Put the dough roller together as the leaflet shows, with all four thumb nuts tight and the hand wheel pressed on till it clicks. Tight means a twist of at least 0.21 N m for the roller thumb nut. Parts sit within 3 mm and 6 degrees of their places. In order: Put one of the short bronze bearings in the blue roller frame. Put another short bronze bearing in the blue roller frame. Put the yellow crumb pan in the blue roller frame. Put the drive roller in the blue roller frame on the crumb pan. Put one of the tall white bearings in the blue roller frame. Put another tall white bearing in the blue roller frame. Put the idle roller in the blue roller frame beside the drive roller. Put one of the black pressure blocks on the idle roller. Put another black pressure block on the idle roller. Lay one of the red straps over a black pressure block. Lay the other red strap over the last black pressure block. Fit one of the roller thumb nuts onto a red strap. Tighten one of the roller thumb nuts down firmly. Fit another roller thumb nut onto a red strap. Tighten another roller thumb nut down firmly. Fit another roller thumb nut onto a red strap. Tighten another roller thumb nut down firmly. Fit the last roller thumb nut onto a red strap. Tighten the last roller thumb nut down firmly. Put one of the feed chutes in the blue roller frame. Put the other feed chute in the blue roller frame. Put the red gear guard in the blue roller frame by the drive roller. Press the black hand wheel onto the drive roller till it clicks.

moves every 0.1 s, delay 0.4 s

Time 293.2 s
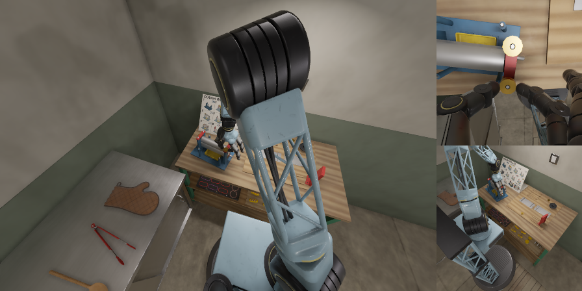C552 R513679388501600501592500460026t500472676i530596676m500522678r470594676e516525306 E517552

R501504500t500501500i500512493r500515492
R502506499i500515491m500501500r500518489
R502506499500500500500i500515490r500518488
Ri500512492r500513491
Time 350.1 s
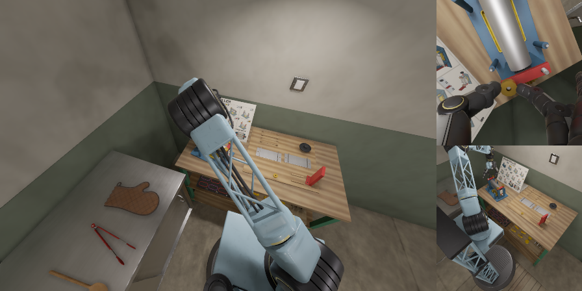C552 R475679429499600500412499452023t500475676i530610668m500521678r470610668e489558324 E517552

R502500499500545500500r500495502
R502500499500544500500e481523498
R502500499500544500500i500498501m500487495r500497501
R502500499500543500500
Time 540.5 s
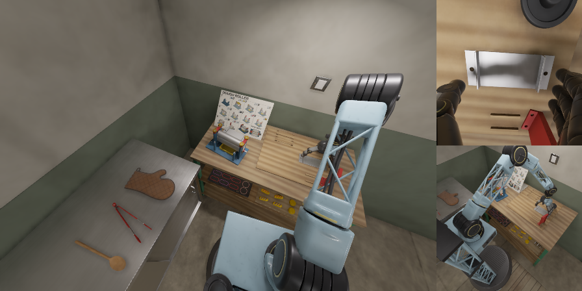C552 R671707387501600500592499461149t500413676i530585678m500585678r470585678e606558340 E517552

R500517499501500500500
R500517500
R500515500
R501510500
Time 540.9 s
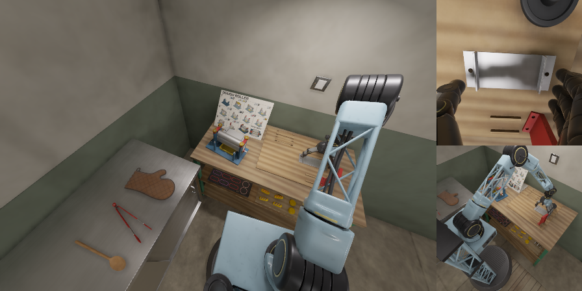C552 R671710387501600501592499461149t500413676i530585678m500585678r470585678e606559340 E517552

R502506500
hold
R501502500
hold
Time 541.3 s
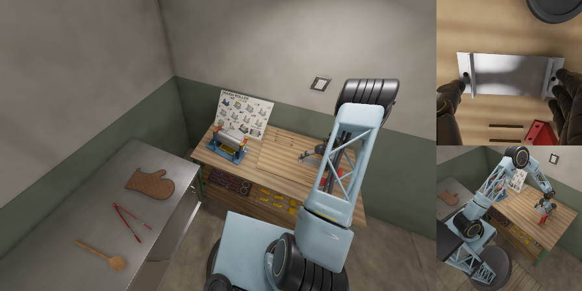C552 R670716387501600502592499461149t500413676i530585678m500585678r470585678e609562341 E517552

hold
Rt500504500i500498500m500497500r500498500
Rt500507500i500494500m500494500r500495500
Rr500495500
Ri500495500m500495500r500495500
Rt500502500i500495500m500495500r500495500
Ri500495500m500494500r500495500
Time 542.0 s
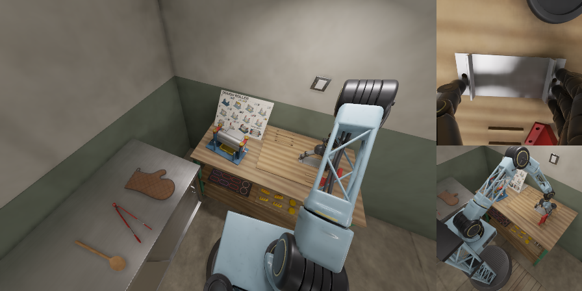C552 R671717387501600502592499461145t500415676i530583678m500583678r470584678e609563342 E517552

Rt500499500i500499500m500499500r500495500
Rt500498500i500501500m500501500r500495500
Rt500502500i500499500m500498500r500500501
Rt500509502i500495501m500494501r500498501
Rt500516503i500491501m500491501r500495501
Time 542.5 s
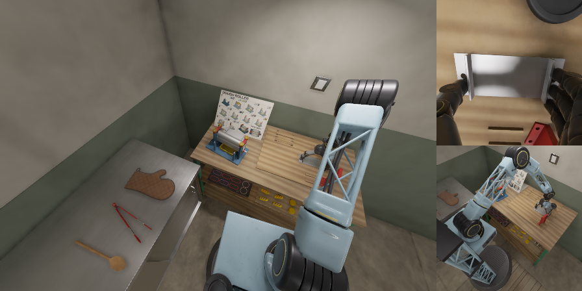C552 R671717387501600502592499461133t500419676i530576678m500576678r470576678e609563342 E517552

Rt500519503i500490502m500490502r500491501
R501500499t500518503
R501494500t500519503i500489502m500489502r500491501
R501484500
R500469500500501500500
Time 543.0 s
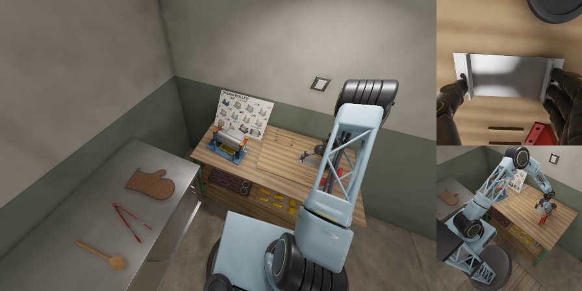C552 R671717387501600502592499461131t500420676i530575678m500574678r470574678e609563342 E517552

R497455499
R489444498500501500500
R481440495500502500500
R469443494500502501500
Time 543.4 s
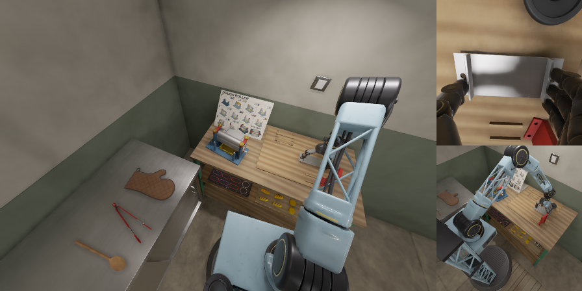C552 R671712387502600502592499460131t500420676i530574678m500574678r470573678e608561341 E517552

R459450491499502501500
R449461490499502501500
R442470488499502501500
R437480487
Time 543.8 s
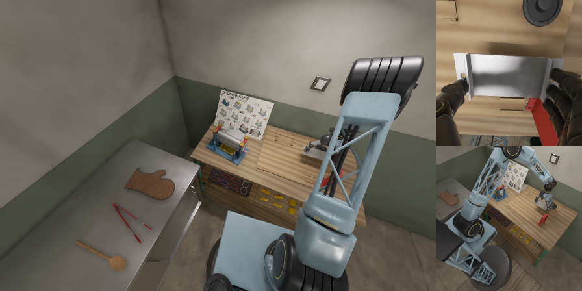C552 R664688386502600502591499458131t500420676i530574678m500574678r470573678e598546334 E517552

R435486487499501501500
R433489488499502501500
R433490489
R434490490499501501500
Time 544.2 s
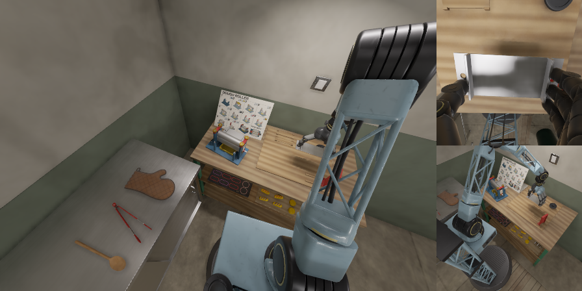C552 R642672382502600502589500455131t500420676i530574678m500574678r470573678e582529322 E517552

R434490494499501501500
R433490497499502501500
R433490500
R433489503500501501500
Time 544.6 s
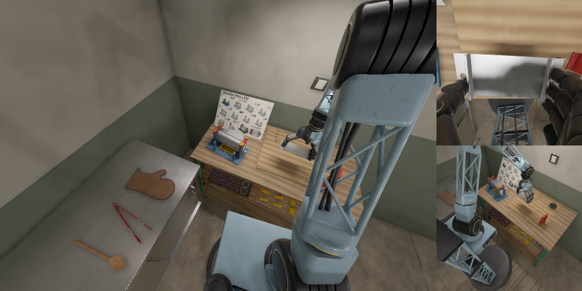C552 R613667377502600502588500453131t500420676i530574678m500574678r470573678e565519311 E517552

R434489506500501501500
R435489510500501501500e465500489
R436489513500501500500e465503494
R436489516499502500500
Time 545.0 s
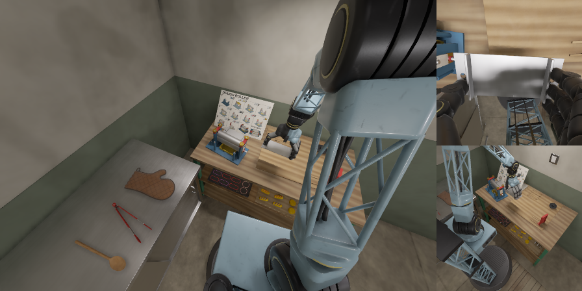C552 R584662376501600502587500451131t500420676i530574678m500574678r470573678e552513300 E517552

R437489518
R437492521500501501500
R437495522501501501500
R439505521501502501500
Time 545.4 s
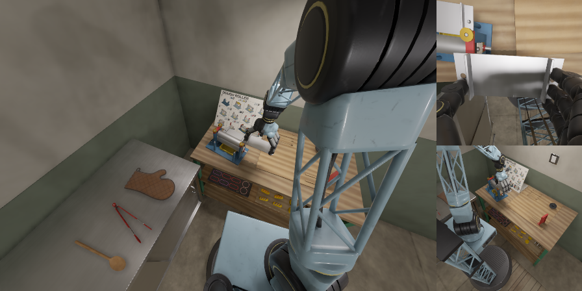C552 R555657381502600502586499449131t500420676i530574678m500574678r470573678e541512293 E517552

R442518519500502501500
R452537517500502501500
R464551513500502501500
R479557508501502502500
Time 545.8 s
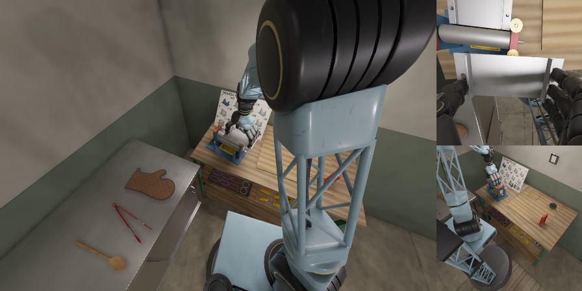C552 R528654390502600501585499447131t500420676i530574678m500574678r470573678e530514295 E517552

R491555504
R500544501501501501500
R502530500
R503516500
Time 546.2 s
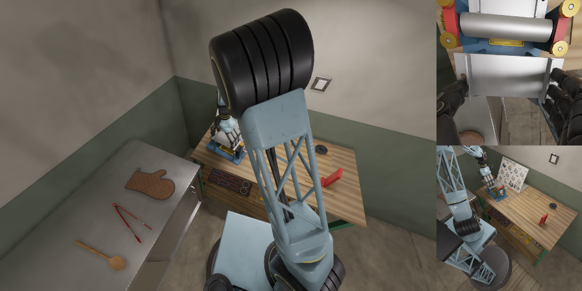C552 R508670397502600500583499444131t500420676i530574678m500574678r470573678e517524305 E517552

R503508499
hold
hold
hold
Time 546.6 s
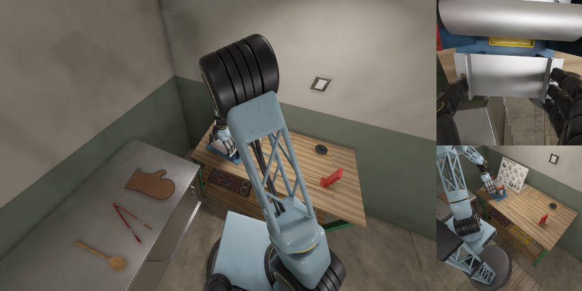C552 R506687398501600501582500443131t500420676i530574678m500574678r470573678e512533315 E517552

hold
hold
hold
R503501501
R505501503
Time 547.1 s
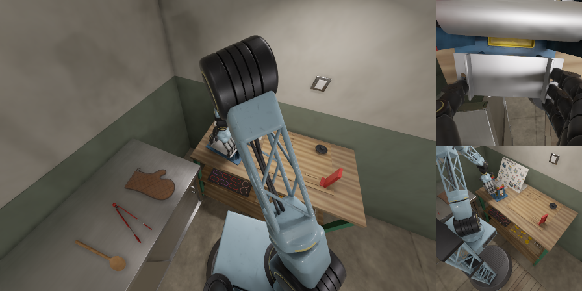C552 R506688398501600501582500443131t500420676i530574678m500574678r470573678e512534316 E517552

R505502504
R505502504501500500500
R505502504501500499500
R505502503
R504502503
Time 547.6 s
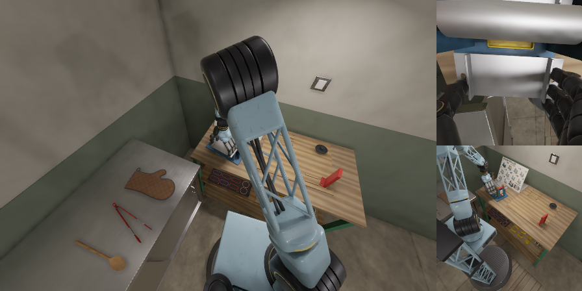C552 R507688399501600501582500443131t500420676i530574678m500574678r470573678e512534316 E517552

R505502503
R505503503
R504504503
R503505501501500500500
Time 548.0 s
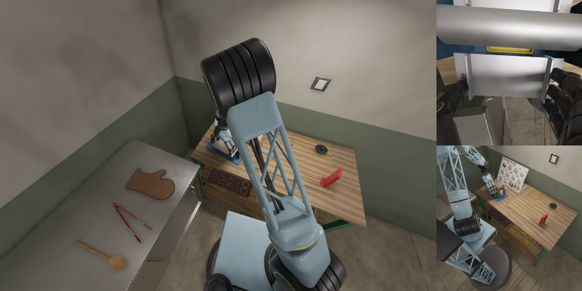C552 R509689400502600502582500443131t500420676i530574678m500574678r470573678e512536318 E517552

R502506500
R501506499
R501506500
R502505500
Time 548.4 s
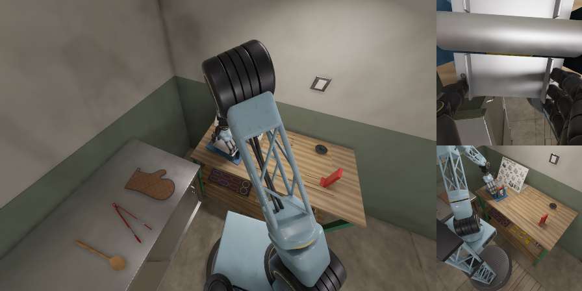C552 R510690402502600502582500443131t500420676i530574678m500574678r470573678e513537319 E517552

R502504500
hold
R501501500
hold
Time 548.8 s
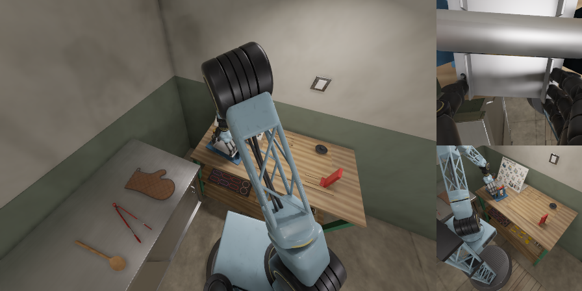C552 R510693402502600502582500443131t500420676i530574678m500574678r470573678e512538320 E517552

R502501500500500500500
Rt500518503i500491501m500490501
Rt500508502i500496501m500495501r500496501
R502500500t500499500i500500501m500501500r500501500
Ri500501500
R501499500m500501500r500501500
R500495498t500499500i500501500m500501500r500501500
R499490496i500502500m500502500r500502500
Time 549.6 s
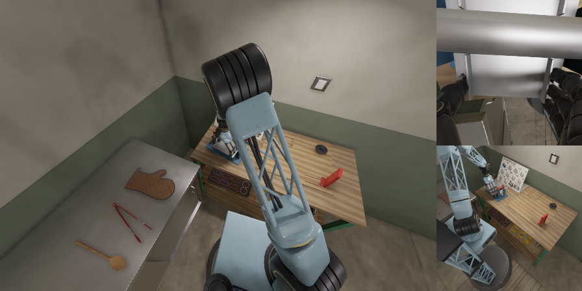C552 R510694402502600502582500443131t500420676i530574678m500574678r470573678e512538321 E517552

R498484494t500495500i500505500m500506500r500506500
R497481493t500494500i500508500m500509500r500509500
R498484495t500496500r500508500
R499491497m500503500
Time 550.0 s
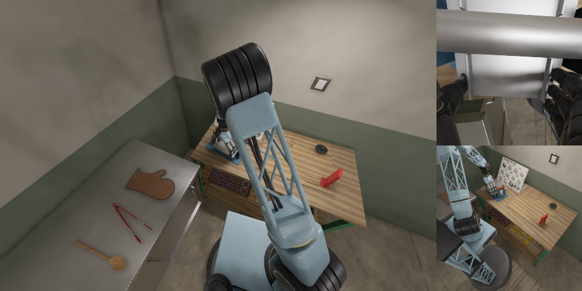C552 R510693402502600502582500443135t500418676i530576678m500576678r470575678e512538320 E517552

R501497499
hold
hold
R501501500
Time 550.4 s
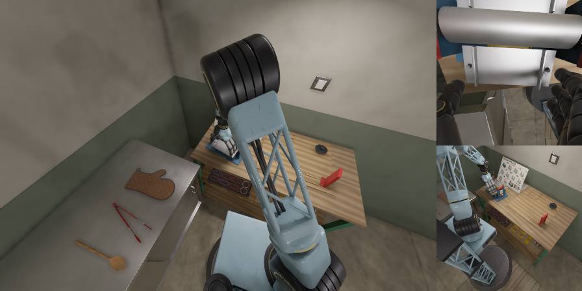C552 R508685400502600503582500443149t500412676i530584678m500585678r470584678e512533315 E517552

hold
Ri500503499r500503499
Rt500499500i500513495m500502500r500513495
Rt500497500i500523491m500504500r500522491
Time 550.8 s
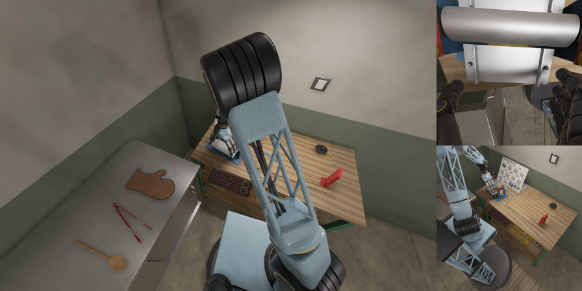C552 R508684399502600502582500443150t500412676i530585678m500585678r470585678e512533314 E517552

Rt500496500i500534482m500504500r500533482
Ri500525485m500503500
Ri500516488r500516488
hold
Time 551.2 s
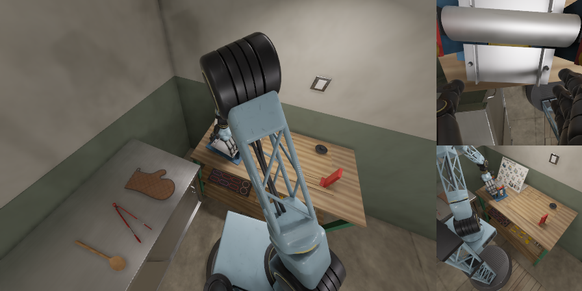C552 R508684399502600502582500443152t500411675i530593676m500587678r470593676e512533314 E517552

hold
R502500499m500499500r500502499
R504495498t500505500m500495500
R509490495500498500500t500508500m500492500
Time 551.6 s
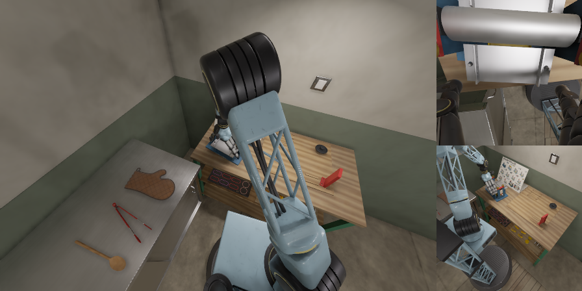C552 R508684399502600502582500443152t500408675i530623659m500591678r470622659e512533314 E517552

R522489487500496500500t500510500m500490500
R536491479500493500500t500511500m500490500
R547492473500487500500t500510500m500490500
R554494468499482500500t500508500m500490500
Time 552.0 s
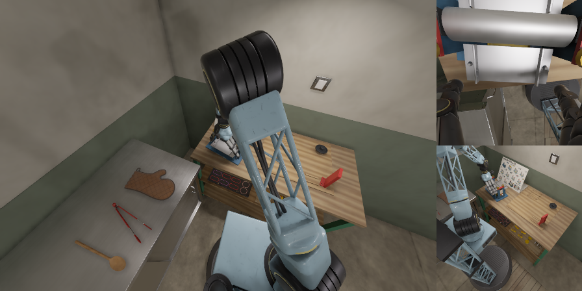C552 R509683399502600503582500443152t500411676i530625657m500587678r470625656e513532314 E517552

R557496467499482500500t500506500m500490500
R557497467499483500500t500506500m500489500
R557497467499484500500t500506500m500489500
R557497467499485500500t500507499m500489500
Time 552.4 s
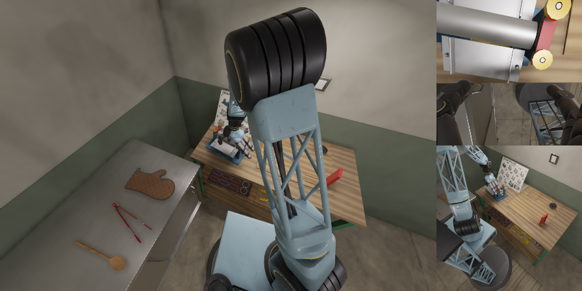C552 R525679389502600503590500457127t500423676i530625657m500574678r470625657e522525309 E517552

R559498469499486500500t500508499m500495500
R560498471499485500500t500508500m500495500
R560498474499485500500t500509500m500496500
R559498476499486500500t500509500
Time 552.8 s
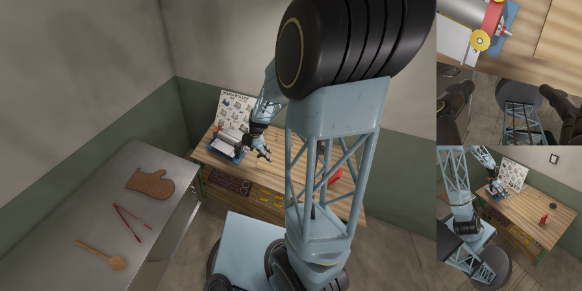C552 R549677375501600503598500481107t500430676i530625657m500560678r470625657e539516303 E517552

R558499479499486499500t500501500i500499501m500494500r500499501
R558499482499486499500t500497500i500500499m500499500r500499500
R558499484499486500500t500499500i500500499r500499500
R559498486499486500500t500504500i500501499r500501499
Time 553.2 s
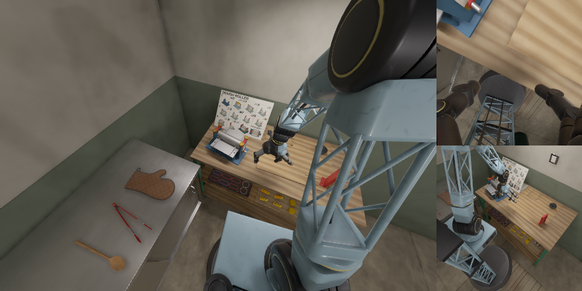C552 R574676363500600503600500504091t500440676i530625657m500554678r470625657e555512298 E517552

R560498489499486499500t500502500m500498500
R561499491500486499500t500508500i500498503m500488499r500497503
R563499493500486499500t500502500i500499501m500501500r500500501
R566498495500486500500t500502500m500504500
